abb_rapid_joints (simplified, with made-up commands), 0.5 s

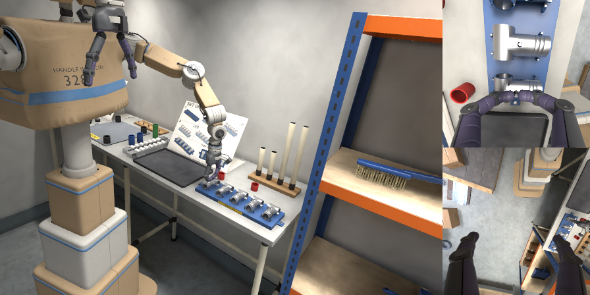R joints 149 12 -121 86 -84 58 61, 364 -188 541, 0 0 -100, 0 100 0, 126, tips 0 -74 146, 0 74 147. L joints 77 18 -130 54 -47 13 -143, 450 297 48, -1 0 -100, -15 -99 0, 4, tips 0 11 130, 0 -10 130. Torso joints 697. Base. Camera 846 -717 670, -31 87 -39, 92 38 10
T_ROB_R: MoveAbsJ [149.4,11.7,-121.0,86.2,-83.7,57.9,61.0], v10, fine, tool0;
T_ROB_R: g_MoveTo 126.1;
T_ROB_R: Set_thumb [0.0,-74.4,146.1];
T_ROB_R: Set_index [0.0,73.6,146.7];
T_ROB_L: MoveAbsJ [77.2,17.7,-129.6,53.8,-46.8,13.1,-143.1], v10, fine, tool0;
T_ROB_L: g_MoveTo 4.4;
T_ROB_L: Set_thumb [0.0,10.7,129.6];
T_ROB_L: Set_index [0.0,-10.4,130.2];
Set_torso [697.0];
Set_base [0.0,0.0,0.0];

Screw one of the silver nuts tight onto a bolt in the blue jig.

T_ROB_L: MoveAbsJ [78.6,16.8,-134.0,55.0,-43.7,15.0,-154.0], v40, fine, tool0;
T_ROB_L: g_MoveTo 0.0;
T_ROB_L: Set_thumb [0.0,4.9,125.9];
T_ROB_L: Set_index [0.0,-0.6,124.8];
Set_base [0.1,0.0,0.0];
